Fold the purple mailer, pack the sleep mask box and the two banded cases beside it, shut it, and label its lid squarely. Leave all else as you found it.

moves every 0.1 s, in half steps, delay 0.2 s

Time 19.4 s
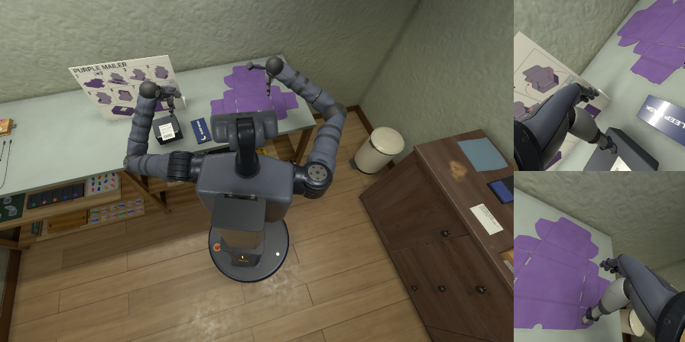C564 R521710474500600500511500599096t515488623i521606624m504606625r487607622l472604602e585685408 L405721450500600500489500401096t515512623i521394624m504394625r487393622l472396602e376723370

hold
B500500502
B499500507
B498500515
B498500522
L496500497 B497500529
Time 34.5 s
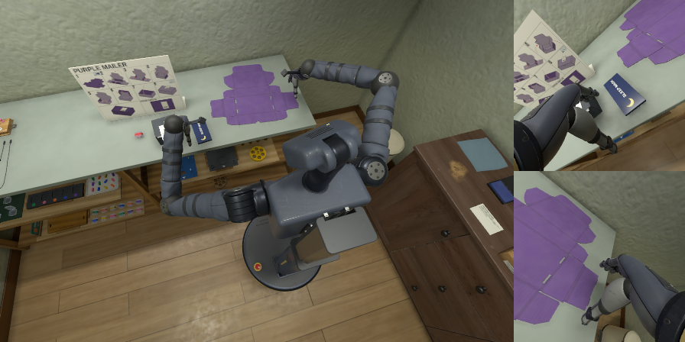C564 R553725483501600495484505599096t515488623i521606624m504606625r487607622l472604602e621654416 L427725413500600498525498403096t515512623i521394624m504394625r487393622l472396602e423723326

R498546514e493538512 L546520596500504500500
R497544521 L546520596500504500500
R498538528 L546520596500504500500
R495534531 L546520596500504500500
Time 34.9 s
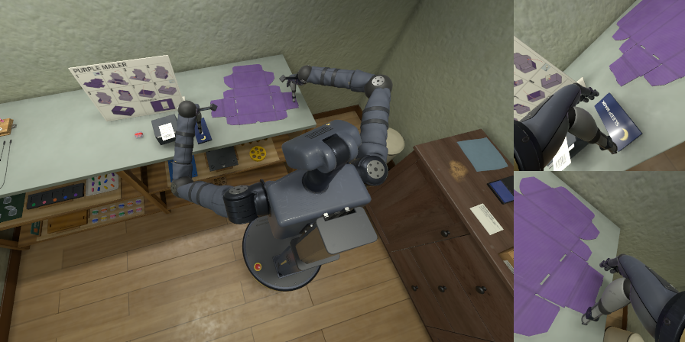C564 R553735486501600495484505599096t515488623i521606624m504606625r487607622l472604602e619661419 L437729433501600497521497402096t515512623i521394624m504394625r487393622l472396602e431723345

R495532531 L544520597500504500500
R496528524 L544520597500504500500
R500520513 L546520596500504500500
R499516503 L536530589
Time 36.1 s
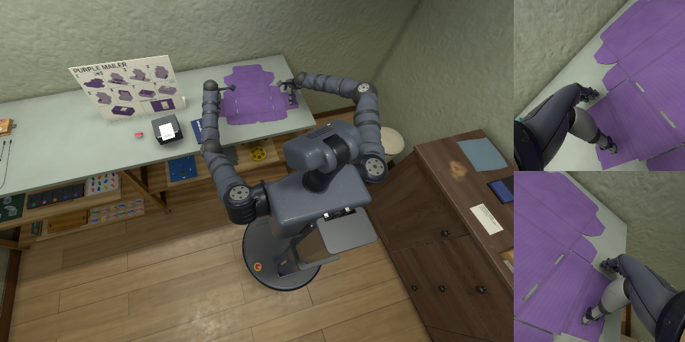C564 R552749494501600496484504599096t515488623i521606624m504607625r487607622l472604602e612672422 L453749479501600495515495401096t515512623i521394624m504394625r487393622l472396602e458712379

hold
hold
R504506485e507486497 L502510486
R507500468m501498501 L506504471m500498501
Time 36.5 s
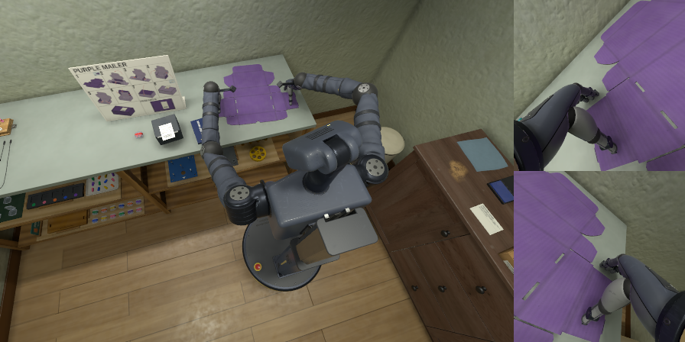C564 R552749494501600497484503599096t515488623i521606624m504607625r487607622l472604602e613672422 L453749479500600496516496401096t515512623i521394624m504395625r487393622l472396602e458713378

R508500461m500495502 L509502458
R512500459 L511502448497498499500m501504502
R513502454497498499500m500496501 L514502440497496499500m501505501
R514502447497496499500m500496501e541494489 L515504433496496497500
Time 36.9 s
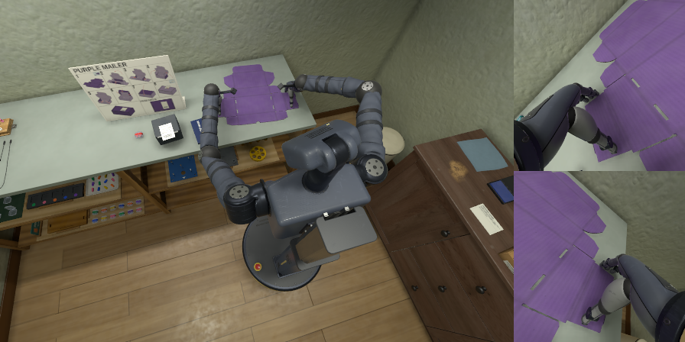C564 R553749489501600496484504599096t515488623i521606624m504608625r487607622l472604602e616669421 L454749474500600496515496401096t515512623i521394624m504390625r487393622l472396602e455718374

R516502441497494499500e549506488 L518504425496494497500m500504500
R518502436 L519504418497494499500
R519502433498494501500 L520504415497496499500m500504501
R518502431498494501500 L521502415496496500500
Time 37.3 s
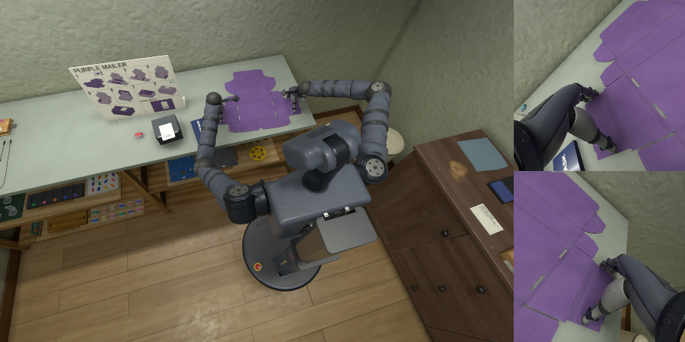C564 R556749479501600496481504598096t515488623i521606624m504606626r487607622l472604602e625668419 L457749460501600496519496402096t515512623i521394624m505393625r487393622l472396602e449727363

R517504434497494499500 L521502415496494500500m499503501
R516502437m500498500e534494484 L520504417496494497500
R515502439496496500500e528490484 L519504423496494497500
R515502444497494499500 L517504428m500502500
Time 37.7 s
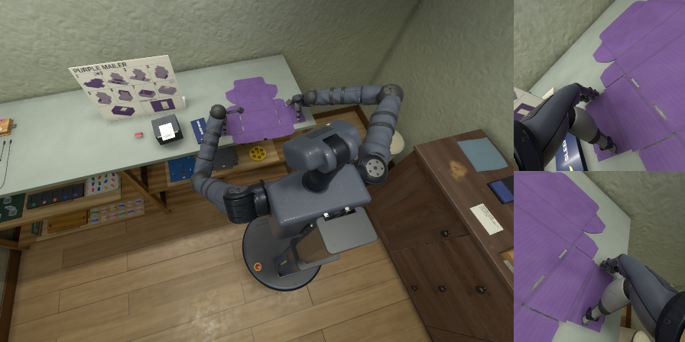C564 R560749464501600497477504597096t515488623i521606624m504606626r487607622l472604602e635668415 L462749442500600496522496403096t515512623i521394624m504394626r487393622l472396602e445734351

R513502452 L515504438496496500500
R511502462497498499500 L512504450
R506502480m499498500 L506502471
R501502493
